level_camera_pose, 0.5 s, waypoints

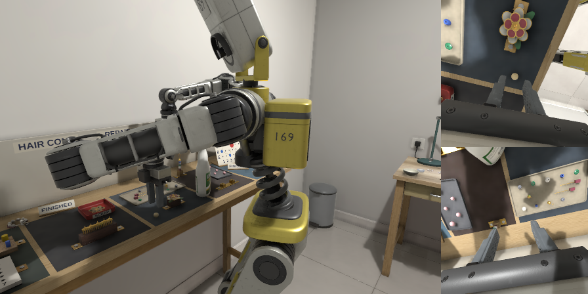R -209 258 1069, 0 100 0, -67 0 -74, 59. L -207 364 769, 0 100 0, 77 0 -64, 32. Base. Camera 417, 0 24 97, 100 0 0
R448564517500600500433500426059 L448591442500600500577500436032 B500500500

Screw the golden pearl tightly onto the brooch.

R448565517 L448596441500600500577500437032
